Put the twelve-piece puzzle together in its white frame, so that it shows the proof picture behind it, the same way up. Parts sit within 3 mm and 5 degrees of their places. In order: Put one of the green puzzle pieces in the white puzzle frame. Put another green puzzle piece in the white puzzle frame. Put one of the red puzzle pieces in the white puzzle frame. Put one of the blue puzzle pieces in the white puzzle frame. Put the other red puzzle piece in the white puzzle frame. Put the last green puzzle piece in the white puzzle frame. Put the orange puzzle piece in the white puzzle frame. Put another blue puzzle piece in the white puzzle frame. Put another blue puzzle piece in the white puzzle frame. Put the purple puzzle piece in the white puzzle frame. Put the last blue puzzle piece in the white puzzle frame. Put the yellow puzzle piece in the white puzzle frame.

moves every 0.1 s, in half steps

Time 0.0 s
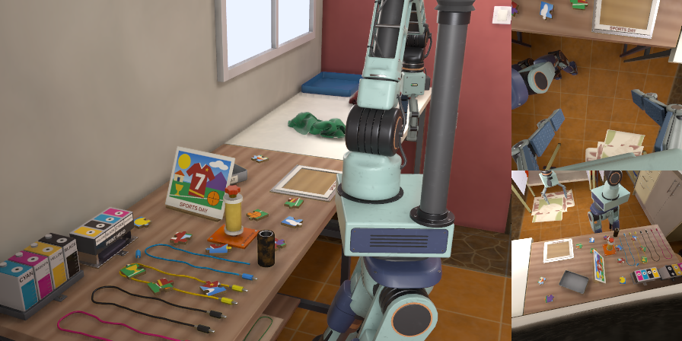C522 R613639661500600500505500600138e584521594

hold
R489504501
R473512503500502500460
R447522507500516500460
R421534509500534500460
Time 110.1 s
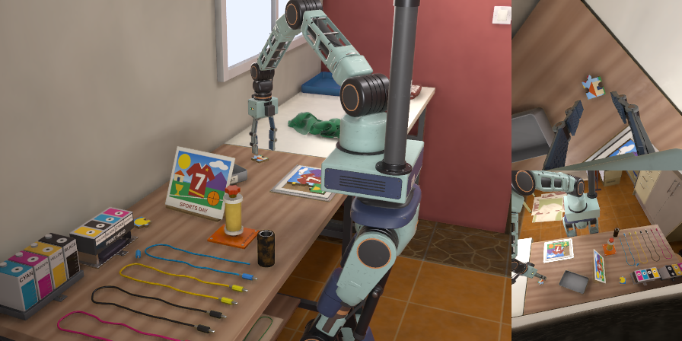C522 R510685763500600499581500559065e541559705

R498506499
hold
hold
R495508509500498500500
R487516517500494500500
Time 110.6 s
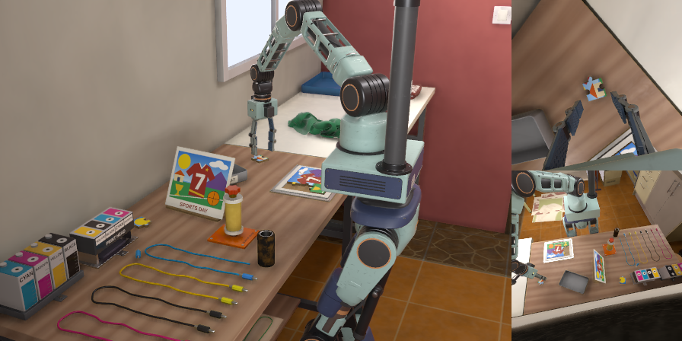C522 R509687764500600500580500559065e541560705

R484522520500492500500
R485520518
R491522512502498501500
R497524503502498501495
R500518500
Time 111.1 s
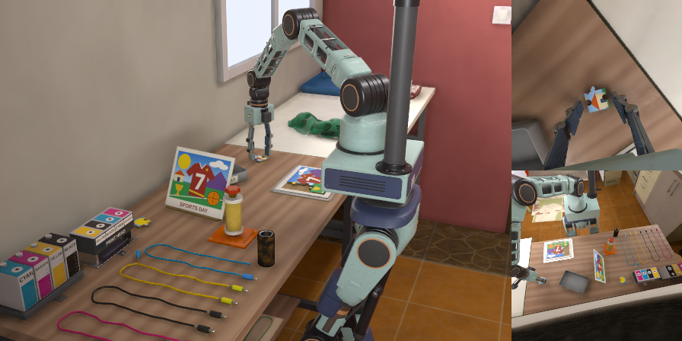C522 R506692768500600500578500562065e539567708

R500510500500500500500
R500506500
R500502500
hold
R500498500500500500483
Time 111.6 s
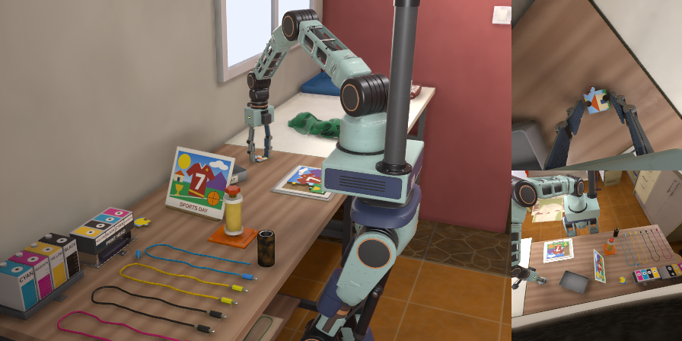C522 R506694768500600500578500562060e539568709

R500500500
hold
hold
hold
R500500500500500500495
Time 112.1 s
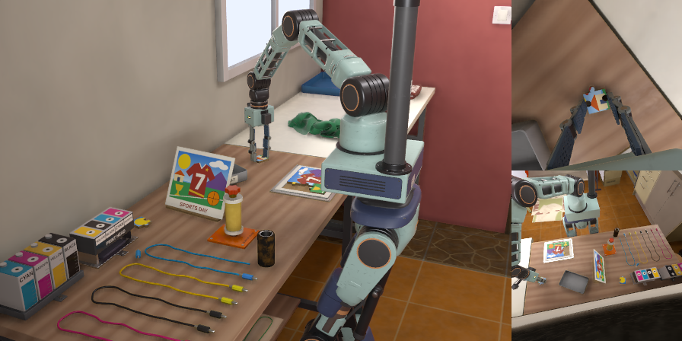C522 R506694768500600500578500562047e539568709

hold
hold
R501482496
R506464489500504500500
R517446466500514500500
R532440437500526500500
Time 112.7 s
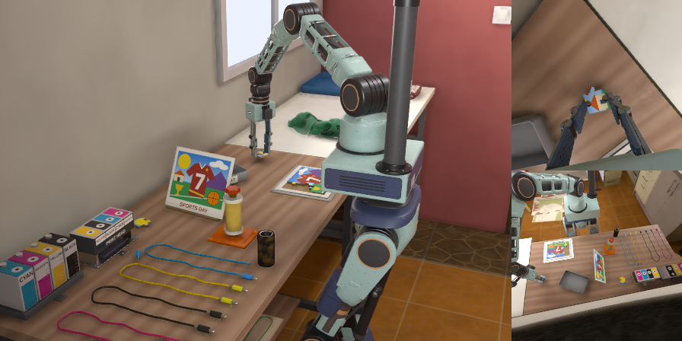C522 R508687764500600500581500559047e540560705

R545450414500536500500
R550466399498542499500
R553478396496546499500
R554484394496548499500
R555490392498550499500
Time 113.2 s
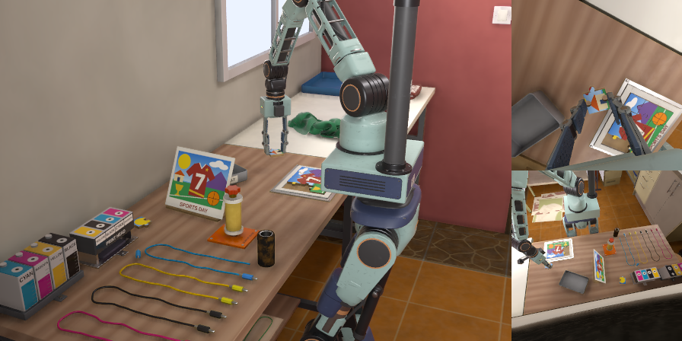C522 R520678741499600501596500528047e544539689

R554494394499550497500
R553498392498550499500
R552502395498548499500
R554510394498546499500
R552518400498542499500
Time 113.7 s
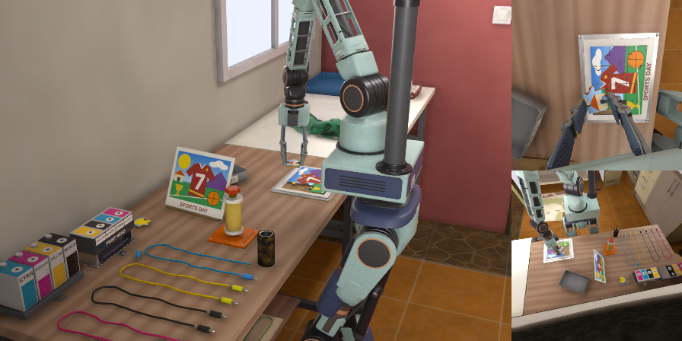C522 R536678709500600501598501478047e548528675

R544534416498534499500
R530546441498524499500
R516544470498512499500
R507534488498506499500
R501518496
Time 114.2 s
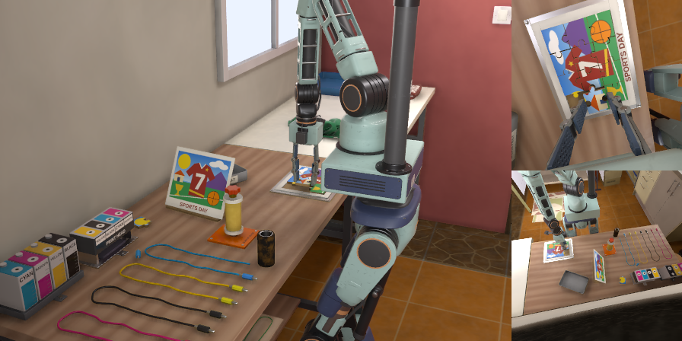C522 R544688696500600500591500459047e548531681

hold
hold
hold
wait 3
R500504500
R500510500
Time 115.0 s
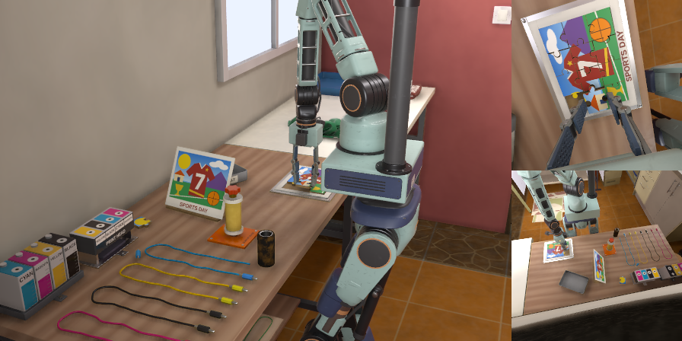C522 R543689695500600500591500459047e548532682

R499512502
R499510502
R500508500
hold
hold
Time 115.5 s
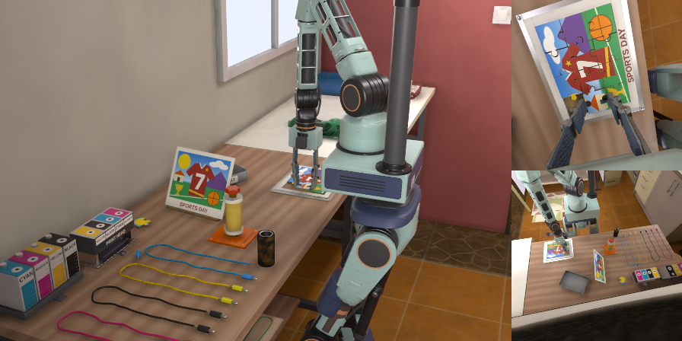C522 R543691696500600500591500459047e548534685

R502500501
hold
hold
R500500500500500500518
hold
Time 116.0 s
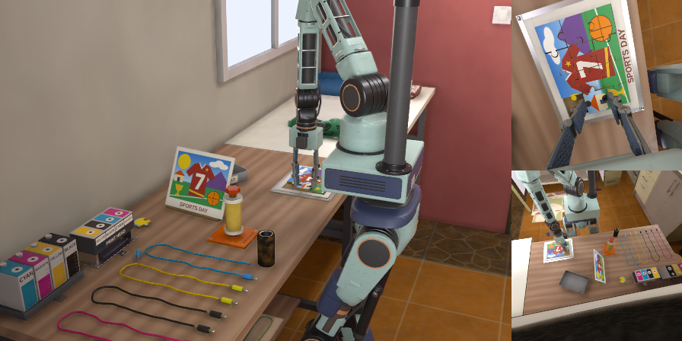C522 R544691696500600500591500459048e548534685

hold
R500498500
hold
hold
hold
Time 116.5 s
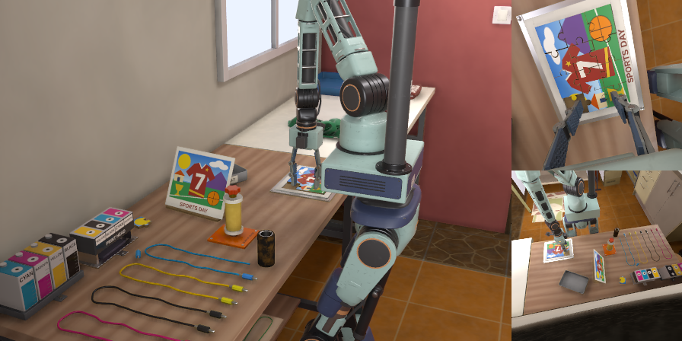C522 R544691696500600500591500459065e548534685

R492482504
R483460506500498500500
R457436512500490500500
R432424517500484500500e486460412
R410420513500480500500e491466416
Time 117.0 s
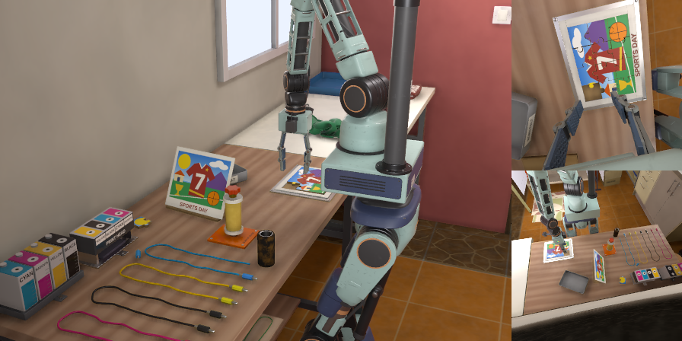C522 R535679698500600500594500465065e546526670

R400422506500478500500e495476428
R395428495500476500500e496484443
R391430489500474500500e495488456
R389434482500472500500e494494466
R390440474500470500500
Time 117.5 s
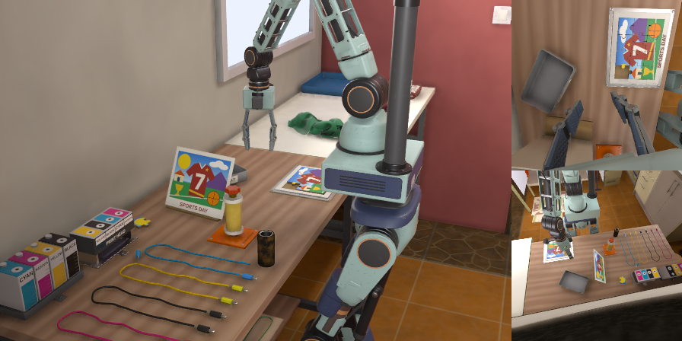C522 R504657696500600500599500490065e545522655

R391444466500468500500
R389448461500468500500
R387454454500468500500
R389462448499468502500
R390468445499468502500
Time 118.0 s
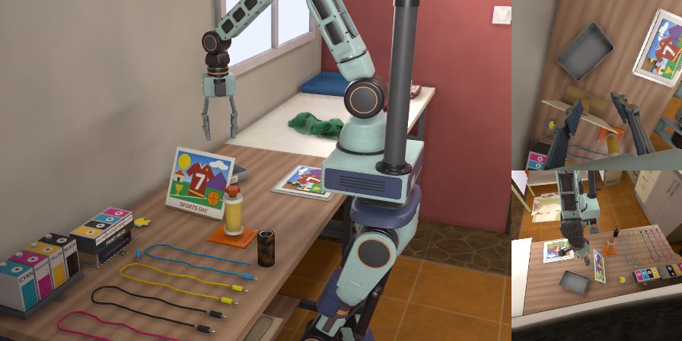C522 R474644684500600500598500520065e538524650

R394476440500468500500
R391486432500468500500
R393496431499468502500
R395510427499468502500
R401522427499470502500
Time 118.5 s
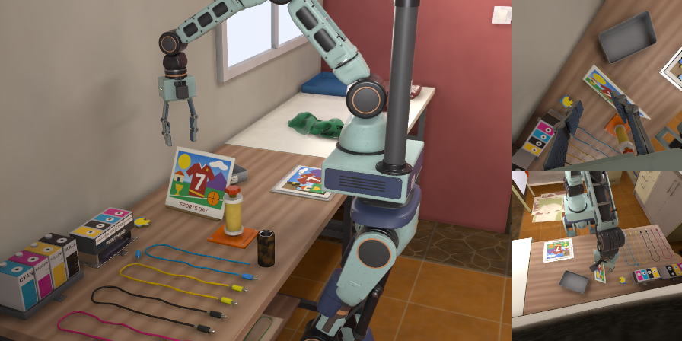C522 R445643665501600501588499548065e523533646

R404540424499470502500
R412554427499472502500
R421570432499472502500
R431584438499474502500
R444602445499476502500
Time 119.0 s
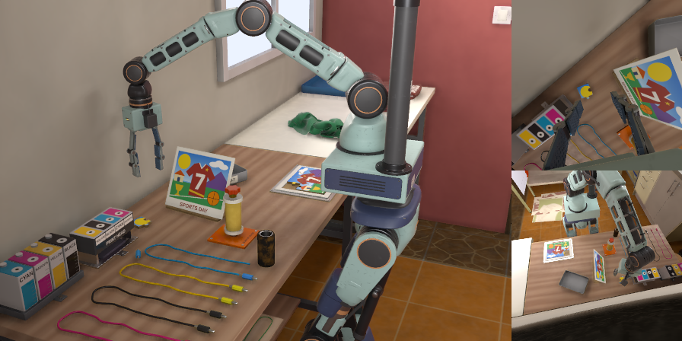C522 R424661647501600500572499569065e504552641

R453610455499478502500
R470604472499482504500
R483594483499486504500
R491566495501492503500
R496544499
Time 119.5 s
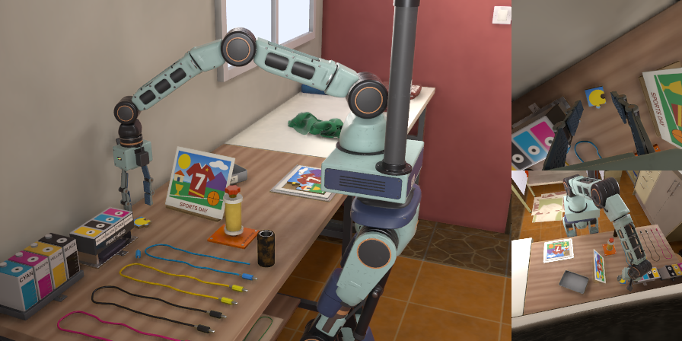C522 R418684640501600501563499578065e494571639

R499520502499498502500
hold
R500500500
hold
R500500500
hold
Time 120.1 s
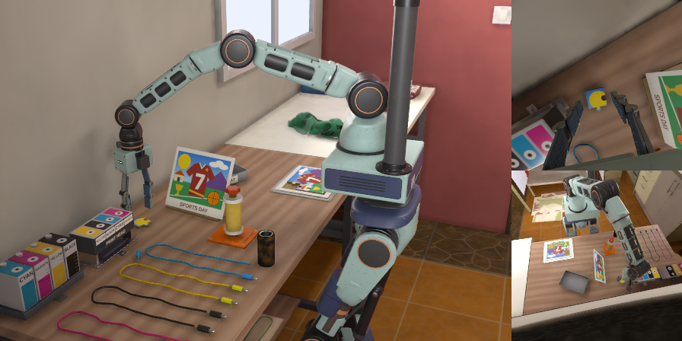C522 R418686640500600500562500578065e493572639

R501508498500504500500
R503524492500510500500
R503534492500510500500
R501530496
R503522499
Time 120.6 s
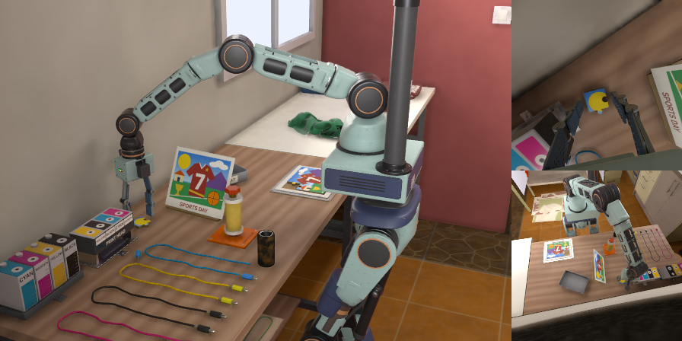C522 R418692639501600500566500575065e492575638

R500514500
R500508500
hold
hold
R500500500500500500478
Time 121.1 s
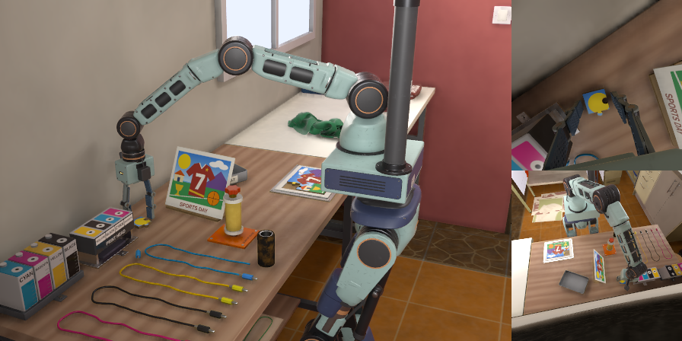C522 R418694639500600500566500575065e492577638

hold
hold
hold
hold
hold
R500500500500500500495
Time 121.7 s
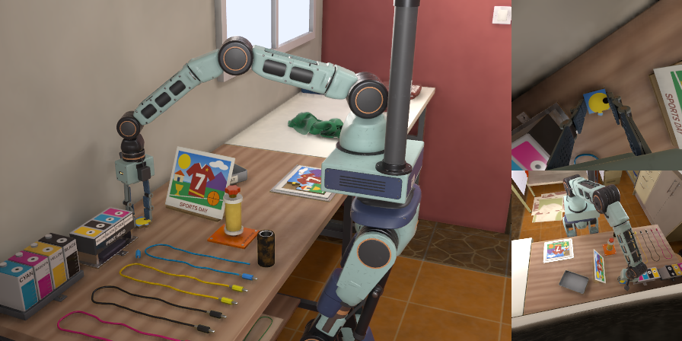C522 R418694639500600500566500575047e492577638

hold
hold
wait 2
R500480500
R502456501
R508422507
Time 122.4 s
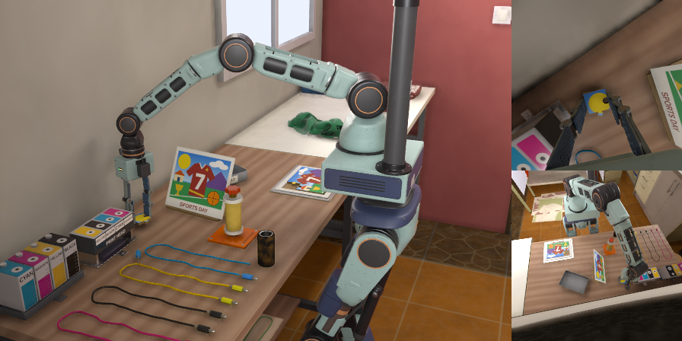C522 R418689639500600500566500575047e493573638

R516400514500496500500
R525386524
R535386532501494498500
R548396543501494498500
R557402553501494498500
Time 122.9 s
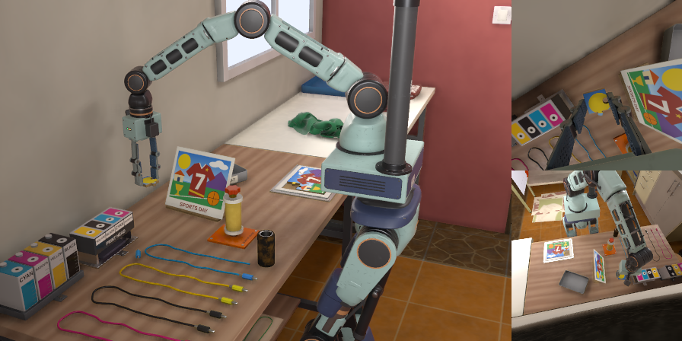C522 R426661647499600500563500578047e505551642

R571416561499494497500
R580428566499492497500
R589444571499492497500
R594458575501492498500
R598476575501492498500
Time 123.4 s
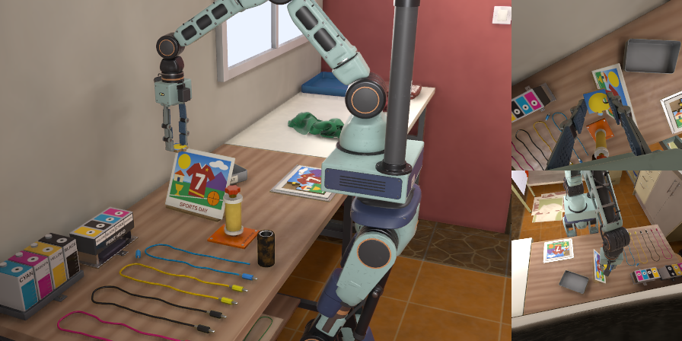C522 R448643665499600500557501582047e524532649

R601488574501492498500
R602502570501494498500
R607514569501494498500
R607524563501492498500
R604532558501492498500
